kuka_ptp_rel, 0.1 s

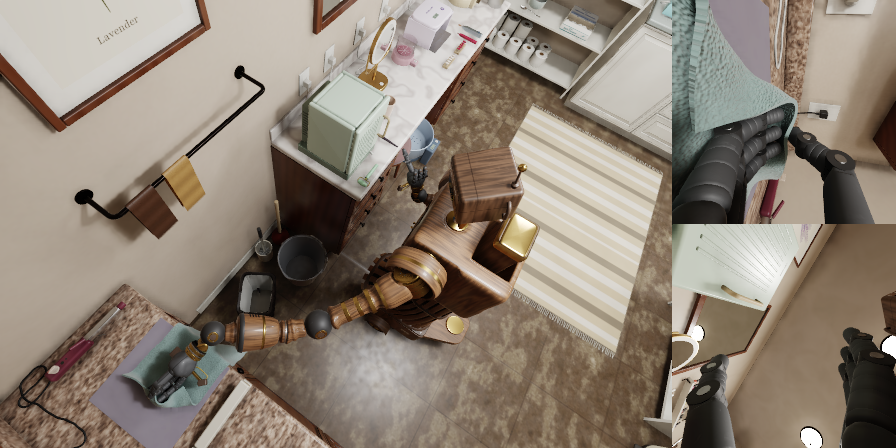R joints -40 16 136 13 58 -47, 314 -254 932, 44 9 90, -75 58 31, 126, tips 0 -75 145, 23 74 147, 0 74 147, -23 74 147. L joints 50 55 42 -30 -50 -119, 532 982 916, 13 98 -18, 3 17 98, 4, tips 0 12 145, 23 -9 146, 0 -10 147, -23 -9 147. Torso joints 495. Camera 197 712 2105, 16 -40 -90, -82 -56 10

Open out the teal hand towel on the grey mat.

L: GRIP(2.2)
